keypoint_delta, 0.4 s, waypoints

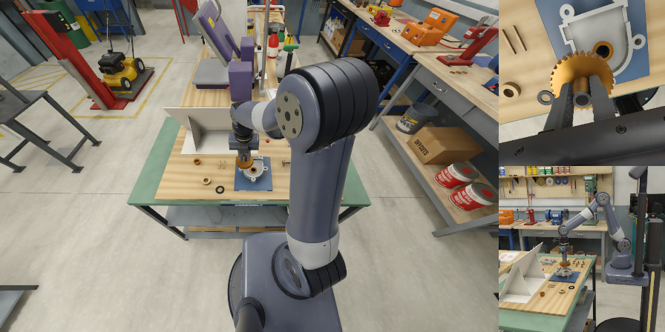R -20 550 438, 0 100 0, 100 0 0, 22. Base. Head 0 54. Camera 714, 0 81 58, 100 0 0

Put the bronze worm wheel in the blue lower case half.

R540530507521501501478500501
